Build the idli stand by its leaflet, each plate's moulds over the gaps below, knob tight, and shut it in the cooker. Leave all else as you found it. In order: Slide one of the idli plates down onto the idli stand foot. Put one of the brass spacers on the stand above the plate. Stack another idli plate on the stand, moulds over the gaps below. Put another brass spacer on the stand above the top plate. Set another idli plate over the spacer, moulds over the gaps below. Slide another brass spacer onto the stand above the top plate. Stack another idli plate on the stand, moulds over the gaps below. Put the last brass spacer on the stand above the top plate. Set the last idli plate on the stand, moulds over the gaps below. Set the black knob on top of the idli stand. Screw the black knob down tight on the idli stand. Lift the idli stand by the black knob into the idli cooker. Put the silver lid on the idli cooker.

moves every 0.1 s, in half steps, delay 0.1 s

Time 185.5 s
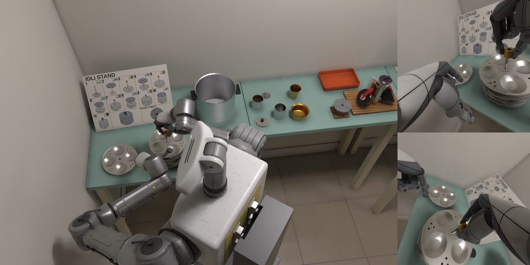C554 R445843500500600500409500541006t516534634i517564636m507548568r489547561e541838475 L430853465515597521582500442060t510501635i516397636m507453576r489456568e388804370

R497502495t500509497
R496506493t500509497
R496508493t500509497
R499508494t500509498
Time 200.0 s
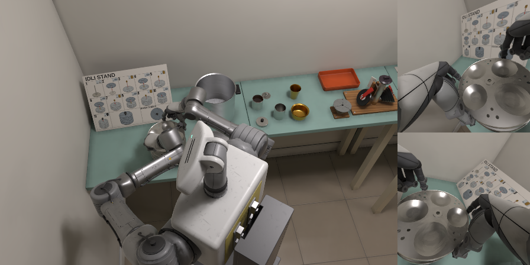C554 R453850517491599486413500550065t510496633i514606634m507547576r490544568e550837475 L437850485506598516592501460066t510505633i515393635m507453576r489456568e404796395

R499498494 Lt498496501
R499496494 L503496501t498496501
R499492494 L503492501t498496501
R498490492 L504488498t498496500
R498488492 L504488498t498496500
R498490492 L504490498t498496500
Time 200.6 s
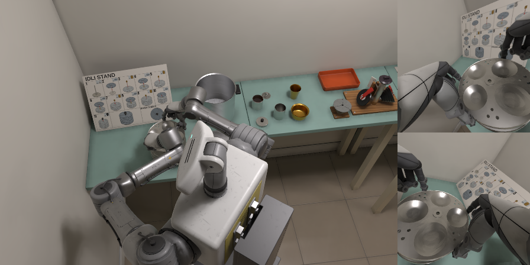C554 R453849517491599486413500550065t510496633i514606634m507547576r490544568e549837475 L437849485506599516592501460066t510505633i515393635m507453576r489456568e404796395

Lt498496501
Lt498496501
Lt498496501
Lt498496500
Lt498496500
Lt498496500
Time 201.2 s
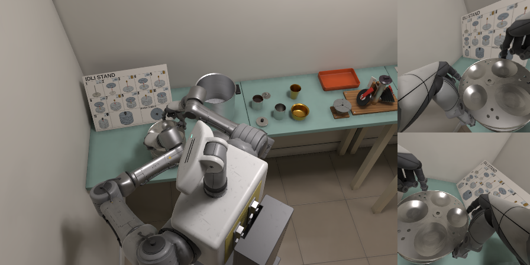C554 R453848517491599486413500550065t510496633i514606634m507547576r490544568e549837476 L437848485506599516592501460066t510505633i515393635m507453576r489456568e404796395

R501498493 L505498497t498496501
R503500492 L505500497t498496501
R502504490 L507502496t498496501
R500506491 L506504499t499496500
R499508494 L504506500t499495500
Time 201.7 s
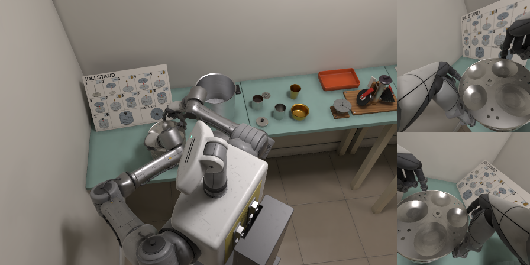C554 R454849517491599486413500550065t510496633i514606634m507547576r490544568e550837475 L437849485506599516592501460066t509505634i515393635m507453576r489456568e404797395

Rt502504501i501496501m500500499r500501499 L503504501t499496500
R498504492t502504501 L504502498t498496501
Rt502504501 L504500498500500500500t498496501
Rt502504501 Lt498496501
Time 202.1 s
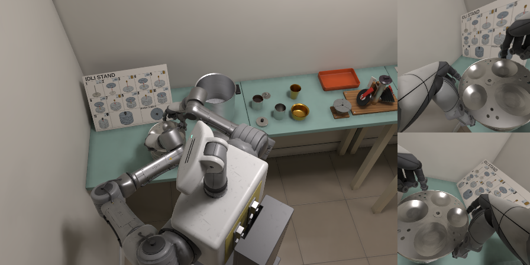C554 R454850517491599486413499550065t510496633i514606634m507547576r489544568e550837474 L437850485506598516592501460066t510505633i515393635m507453576r489456568e405797395

Rt502504501 L503500501t499496500
Rt502504501 Lt499496500
Rt502504501 Lt499496500
R499498494t502504501 L504498498t499496501
R499496494t502504501 L504494498t499496501
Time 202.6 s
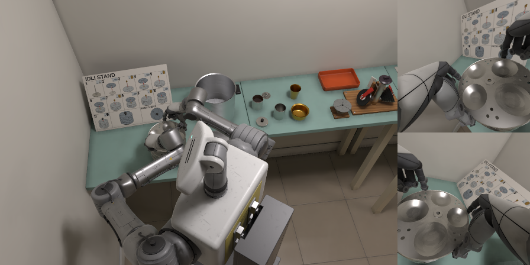C554 R454850517491599486413500550065t510495633i513606634m507547575r489545567e550837474 L437850485506599516592501461066t510505633i515393635m507453576r489456568e405797395

R499492494t502504501 L502490499t499496501
R499488494 L502488499t499496501
R499488494 L504488498t499496501
R499490494 L504490498t499496501
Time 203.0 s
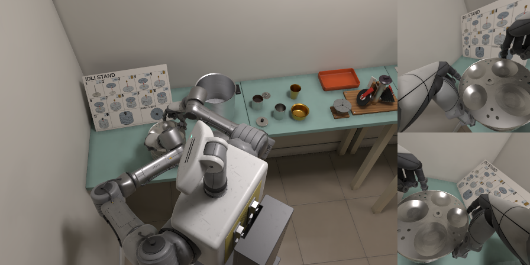C554 R454849517491599486413500550065t510496634i513606634m507547575r489545567e550837475 L437849485506599516592501461066t509505634i515393635m507453576r489456568e404797395

Lt499496500
Lt499496500
Lt499496500
Lt499496501
Lt499496501
R496498493 Lt499496501
R495500494 L502498499t499496501
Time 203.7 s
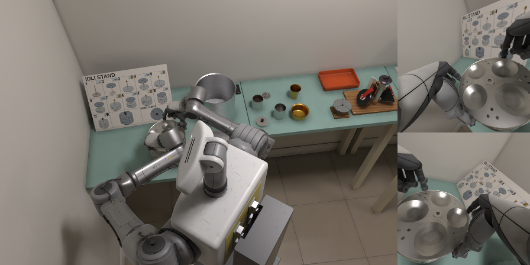C554 R454848517491599486413500550065t510496634i513606634m507547575r489545567e550837475 L437848485506599516592501461066t510505634i515393635m507453576r489456568e404796395

R495502494498498501500 L501500497t499496500
R496504493 L501502497t499496500e502496504
R496506493 L502504499502498499500t499496500e502496504
R498506492 L502506499t499497501
